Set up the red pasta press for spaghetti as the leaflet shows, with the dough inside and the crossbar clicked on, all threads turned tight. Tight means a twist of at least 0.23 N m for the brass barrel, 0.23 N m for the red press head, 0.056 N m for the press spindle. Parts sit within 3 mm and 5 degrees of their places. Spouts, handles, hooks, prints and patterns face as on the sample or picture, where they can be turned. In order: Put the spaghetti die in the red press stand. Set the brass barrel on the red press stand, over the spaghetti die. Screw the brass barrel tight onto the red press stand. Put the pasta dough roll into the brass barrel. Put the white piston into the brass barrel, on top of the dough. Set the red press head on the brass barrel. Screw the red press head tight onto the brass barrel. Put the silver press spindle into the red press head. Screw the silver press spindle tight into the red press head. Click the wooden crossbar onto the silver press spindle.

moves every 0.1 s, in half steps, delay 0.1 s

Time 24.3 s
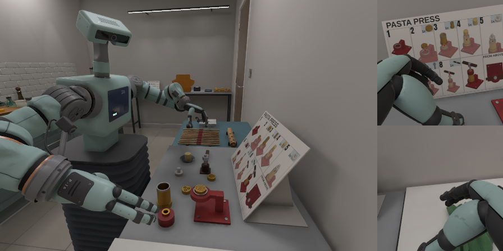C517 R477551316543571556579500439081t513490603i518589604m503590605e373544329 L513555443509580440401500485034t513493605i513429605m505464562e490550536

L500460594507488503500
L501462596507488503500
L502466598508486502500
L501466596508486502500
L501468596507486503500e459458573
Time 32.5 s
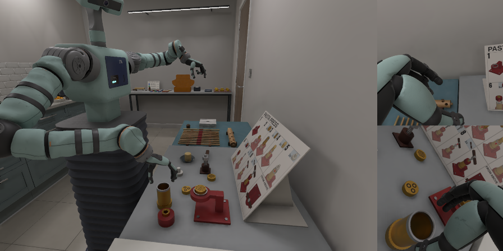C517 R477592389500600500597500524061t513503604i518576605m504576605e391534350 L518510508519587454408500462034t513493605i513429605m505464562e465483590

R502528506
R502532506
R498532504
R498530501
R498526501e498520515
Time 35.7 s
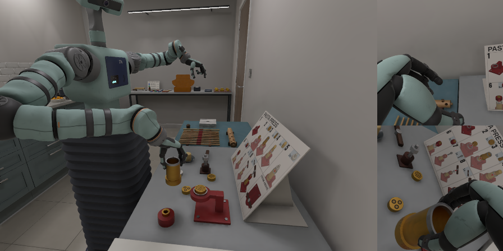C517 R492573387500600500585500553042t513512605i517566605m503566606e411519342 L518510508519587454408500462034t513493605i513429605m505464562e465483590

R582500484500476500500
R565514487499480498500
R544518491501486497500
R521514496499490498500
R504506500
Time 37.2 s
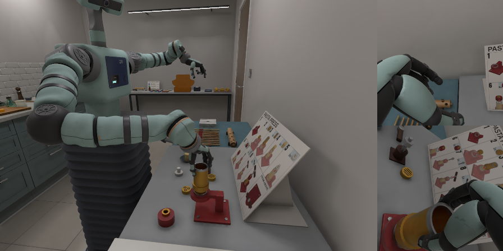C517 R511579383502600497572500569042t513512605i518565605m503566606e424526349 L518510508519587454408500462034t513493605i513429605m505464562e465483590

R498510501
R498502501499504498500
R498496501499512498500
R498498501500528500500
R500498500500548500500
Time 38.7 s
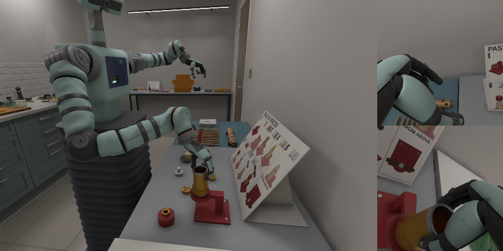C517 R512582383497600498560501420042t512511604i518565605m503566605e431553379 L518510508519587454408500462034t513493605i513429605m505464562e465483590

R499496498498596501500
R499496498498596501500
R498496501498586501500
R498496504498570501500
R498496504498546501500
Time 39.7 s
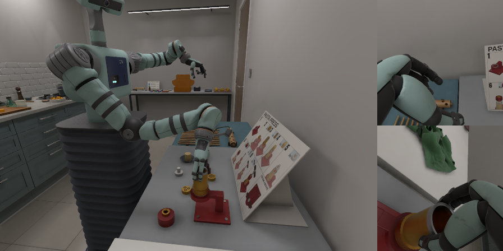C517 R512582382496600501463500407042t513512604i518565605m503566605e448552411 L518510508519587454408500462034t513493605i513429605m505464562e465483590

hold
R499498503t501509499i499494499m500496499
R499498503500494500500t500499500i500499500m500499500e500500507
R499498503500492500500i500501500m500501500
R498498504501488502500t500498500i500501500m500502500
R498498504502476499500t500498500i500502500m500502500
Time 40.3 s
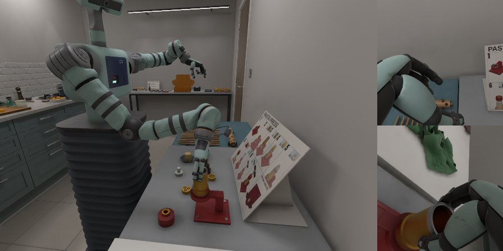C517 R512582382496600501467500406045t513510604i518568605m503568605e447552412 L518510508519587454408500462034t513493605i513429605m505464562e465483590

R499498503501462497500t500497500i500502500m500502500
R500496500501442497500t500496500i500504500m500504500
R499496498501424497500m501504500
R497498499501412497500m501502500e438510388
R494498502502404496500
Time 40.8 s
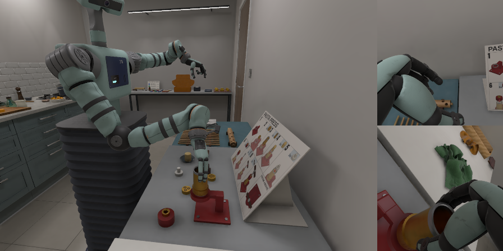C517 R512582383498600499518499402054t513506604i518572605m503573605e435557393 L518510508518587454407499462034t513493605i513429605m505464562e465483590

R493498500503402498500m500499500
R494498499503402498500
R497498499504400500500i500499500e457438383
R497496499503400501500
R497494499503400501500
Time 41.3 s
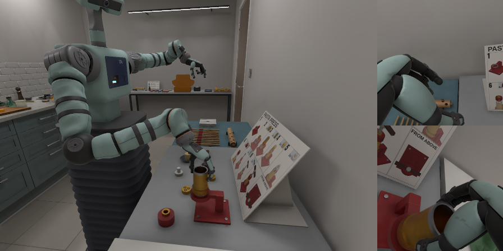C517 R511582383499600499590500457054t513506604i518573605m504573606e421545362 L518510508519587454407500462034t513493605i513429605m505464562e465483590

R496496498503402501500
R498494497503402498500
R500494496503402498500
R500494496502402499500e529464486
R502492496502402499500
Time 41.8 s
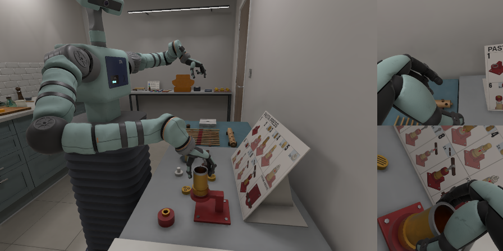C517 R510583383499600499588501547054t513506604i518572605m504572606e422530350 L518510508519587454408500462034t513493605i513429605m505464562e465483590

R501492497503400501500
R500494500503400501500
R500494500502400499500
R500494500500404500500
R500494500500418500500
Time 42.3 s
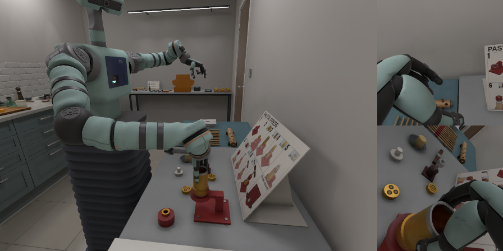C517 R510582382500600500515500599054t513506604i518572605m504572606e441527358 L518510508519587454408500462034t513493605i513429605m505464562e465483590

R499496498500436500500
R497496499498464501500
hold
hold
hold
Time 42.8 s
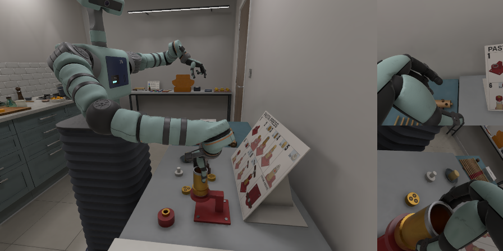C517 R511582382500600501476499597054t513506604i518572605m504572606e448525363 L518510508519587454408500462034t513493605i513429605m505464562e465483590

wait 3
R498498501
hold
hold
Rt500503500i500497500m500497500
R497498499500504500500t500505500i500495500m500495500
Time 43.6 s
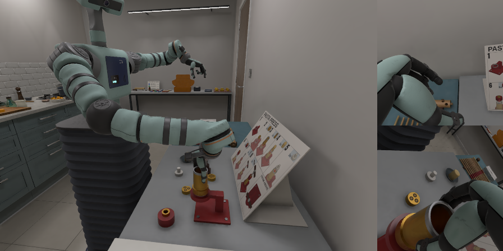C517 R511582382500600500476500597054t513506604i518572605m504572606e448526363 L518510508519587454408500462034t513493605i513429605m505464562e465483590

R498498501500508500500t500505500i500495500m500495500
R498496501499510498500t500505500i500495500m500495500
R498496501499514498500t500499500i500495500m500495500
R497496499500524500500i501500500m500494500
R497496499502550499500t501504500i500498500m500499500
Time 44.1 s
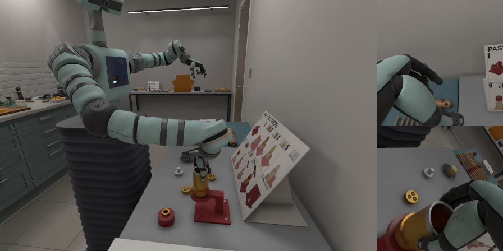C517 R511582382500600500486500599045t512509605i518567605m504566606e445526361 L518510508518587454408500462034t513493605i513429605m505464562e465483590

R498498501500576500500t501513499i499494499m500497499
R497498499500590500500t502521497i499488498m500495498
R497498499502598499500t502521497m500494498
R498498501501602497500t502521496i500487498m500492498e432506472
R499498503499602498500m500491498
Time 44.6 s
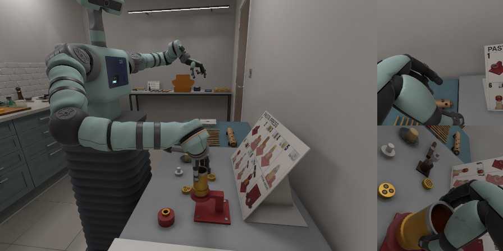C517 R511582382499600500559501581042t512512604i518566605m503567605e426529351 L518510508519587454407500462034t513493605i513429605m505464562e465483590

R499498503500600500500t502519497e459510491
R499498503502600499500
R499498503501602497500
R501498502499602498500
R501498502499602498500e515570561
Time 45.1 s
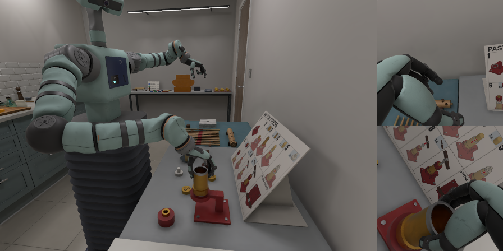C517 R511582383499600500600501499042t511512605i519565605m503566605e420537354 L518510508518587454408500462034t513493605i513429605m505464562e465483590

R501498502499602498500
R501496502497604499500
R501496502497602499500t504520496
R501496502497602499500
R500496500498602501500
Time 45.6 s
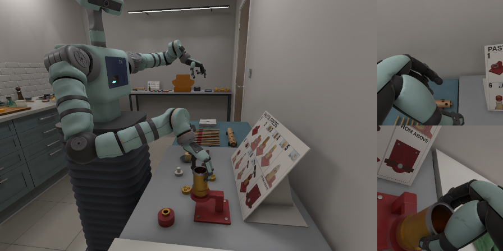C517 R512582382500600501557500418042t511511605i518565605m503566605e430554380 L518510508519587454408500462034t513493605i513429605m505464562e465483590

R500496500498602501500
R501496502498600501500e569494624
R499496503498584501500
R499496503498564501500
R499496503498536501500
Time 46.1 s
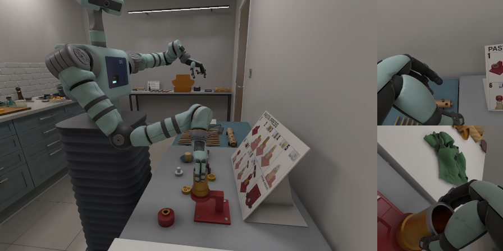C517 R511583382500600501474501404041t511511604i518565605m503566605e445554409 L518510508519587454408500462034t513493605i513429605m505464562e465483590

Re514490522
hold
hold
Rt504515498i499490499m500493499
R501496502500496500500t501505500i500497500m500498500
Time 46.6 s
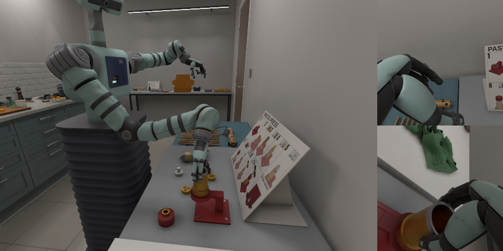C517 R511583382500600500464500407042t512512604i518565605m503566605e447553412 L518510508519587454408500462034t513493605i513429605m505464562e465483590

R501496502500492500500t500499500i500501500m500501500
R499496503500490500500i500501500m500501500e495504503
R499496503500478500500t500498500i500501500m500502500
R501496502500462500500t500497500i500501500m500502500
R500496500502442499500t500494500i500504500m500505500e458520434
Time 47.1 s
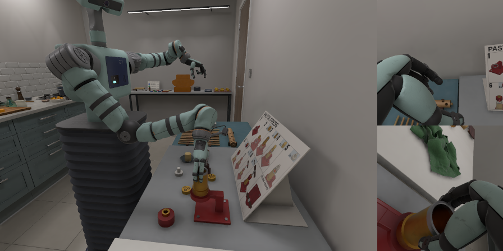C517 R512582382500600500477500403046t512510604i518569606m503569606e443555409 L518510508518587454408500462034t513493605i513429605m505464562e465483590

R497498499502424499500t500496500i500505500m501504499
R496500500500410500500t501498500i500504500
R496498500500402500500i499501499m501500499
R496498500503400501500i499500500
R496498500503400501500m500499500
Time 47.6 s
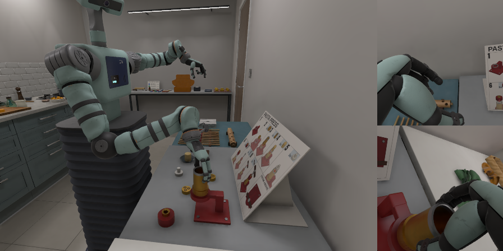C517 R512582383500600499553499415054t512506604i518573605m504573605e427555380 L518510508519587454407500462034t513493605i513429605m505464562e465483590

R497498499503398501500
R497496499503398501500
R494496499502398499500i500499500
R496496498503400498500
R498494497504400500500
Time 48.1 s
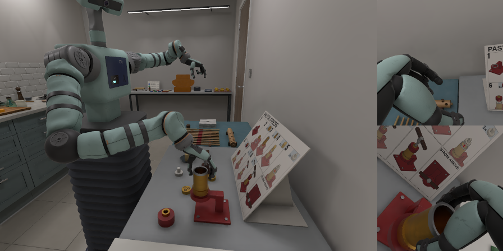C517 R511583383499600499600500495054t512506604i517573606m504572605e419539356 L518510508519587454407500462034t513493605i513429605m505464562e465483590

R498494497503398501500
R500494496502400499500
R500494496502400499500e545486507
R499494498503400501500
R500494500503398501500
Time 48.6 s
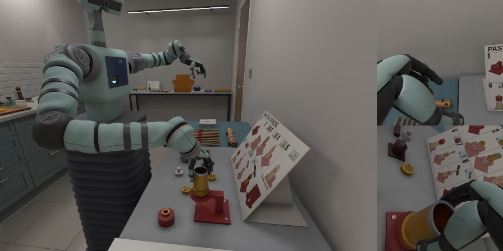C517 R510583382500600499562501578054t512506604i517572606m504572605e429530353 L518510508519587454408500462034t513493605i513429605m505464562e465483590

R500494500502398499500
R500494500500398500500
R500494500498400501500
R500494500498402501500
R500494500498416501500
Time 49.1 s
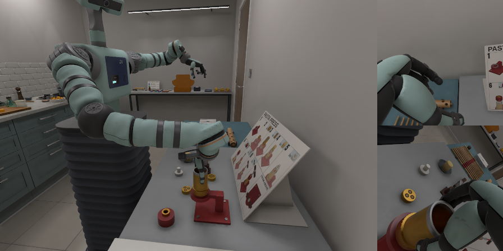C517 R511583382500600501472499596054t512506604i517572606m504572605e451525365 L518510508519587454408500462034t513493605i513429605m505464562e465483590

R500494500498434501500
R497496499498462501500
hold
hold
R497496499
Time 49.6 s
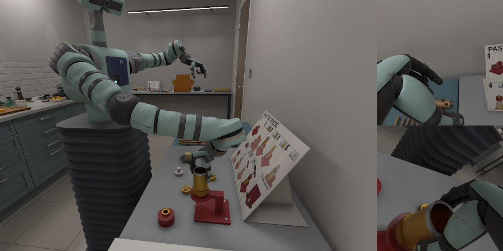C517 R511582382500600501436499577054t512506604i517572606m504572605e458523372 L518510508519587454408500462034t513493605i513429605m505464562e465483590

hold
hold
R498496501500502500500t500505500i500496500m500495500
R498496501499504498500
R496498500499506498500t500505500i500496500m500495500
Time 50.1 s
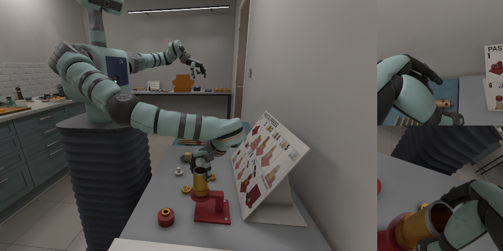C517 R511582382500600500438500578048t513509604i517570606m504569605e458523371 L518510508518587454408500462034t513493605i513429605m505464562e465483590

R496498500500510500500t500505500i500496500m500495500
R497496499500516500500i500495500m500495500
R497496499500524500500t501502500i500499500m500499500
R498498501500550500500t502510499i500494499m500497499
R498498501500576500500t502517498i500490499m500495499
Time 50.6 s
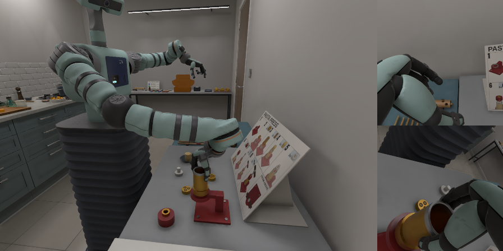C517 R511582382500600499458500591044t512510604i518567606m504567605e453525367 L518510508518587454407500462034t513493605i513429605m505464562e465483590

R496498500502592499500t502520497i500488498m500494499
R496498500502600499500t502521496i499487498m500493499
R496498500502602499500t503521496
R497498502501602497500
R498498504499604498500m500492498
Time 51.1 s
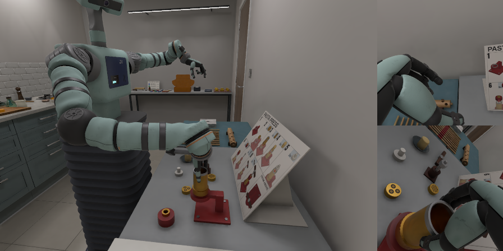C517 R511583382500600499547501588041t511512604i517566605m503566605e431530354 L518510508519587454407500462034t513493605i513429605m505464562e465483590

R498498504500604500500
R498498504502602499500e455508488
R499498506502602499500
R499498506501602497500
R500498504499604498500
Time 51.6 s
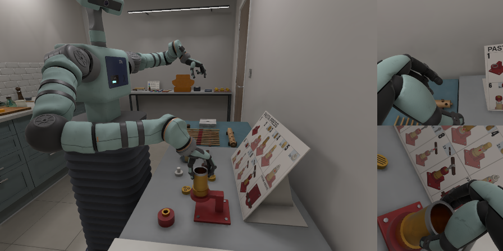C517 R511583382499600500599501512041t511512604i517566605m503566605e420534352 L518510508519587454407500462034t513493605i513429605m505464562e465483590

R500498504499604498500e512570561
R500498504499604498500t505521496
R502496503499604498500
R504496502498604501500
R504496502498604501500
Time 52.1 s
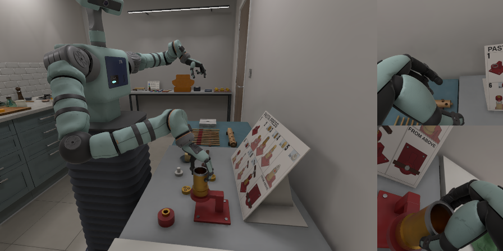C517 R511583382500600501565501424042t511511604i517566605m503565605e427552373 L517510508519587454408500462034t513493605i513429605m505464562e465483590

R504496502497604499500
R503496501497604499500
R503496501498600501500
R501496502498584501500
R501496502497566502500t508522496i500489498m501494499
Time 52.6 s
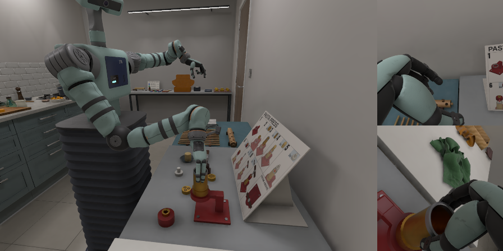C517 R511583382500600501480501402042t510511604i517566605m503565605e443555407 L518510508519587454408500462034t513493605i513429605m505464562e465483590

R501496502498538501500
hold
hold
hold
R503496501500498500500t505515498i500490499m500494499
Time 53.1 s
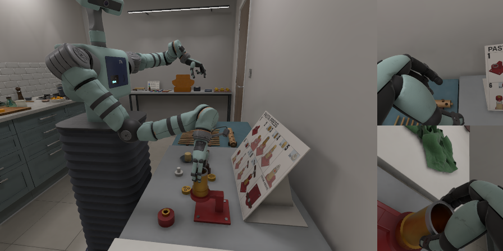C517 R511583382500600500464500407042t512512604i517567605m503566605e446553412 L517510508519587454408500462034t513493605i513429605m505464562e465483590

R503496501500496500500t501505500i500497500m500498500
R503496501500494500500t500499500i500501500m500501500
R503496501500488500500t500499500i500501500
R501496502500476500500t500498500i500501500m500502500
R500498500500462500500t500497500i500502500m500502500
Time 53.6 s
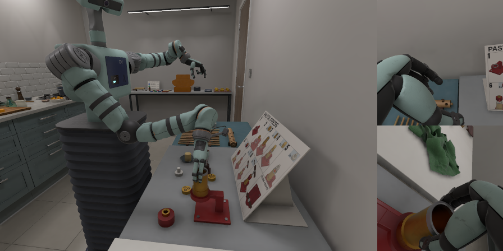C517 R512583382500600500474500403046t511511604i517569605m502569606e444554410 L518510508518587454408500462034t513493605i513429605m505464562e465483590

R497498499500442500500t500494500i500505500m501505500
R497496499500426500500t501495500i501504500
R496496500502412499500t501497500i501502500m501502500e444504389
R496498500503404501500t501500500
R496500500501402502500i500499500
